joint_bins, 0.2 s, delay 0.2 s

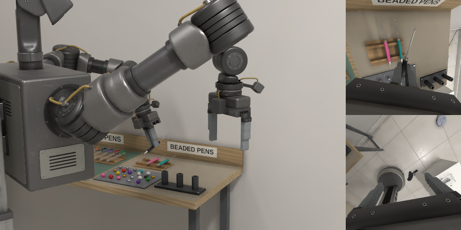R joints 143 46 -128 122 -76 31 157, 428 -346 278, 0 0 -100, 0 -100 0, 110. L joints 100 41 -109 90 -58 6 -34, 622 281 100, 23 -24 -95, 6 -97 26, 11. Torso joints 669. Camera -478 -1349 640, 58 79 -21, 81 -59 -1

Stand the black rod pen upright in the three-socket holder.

128 128 128 128 128 128 127 255 120 134 136 150 156 106 101 20 128
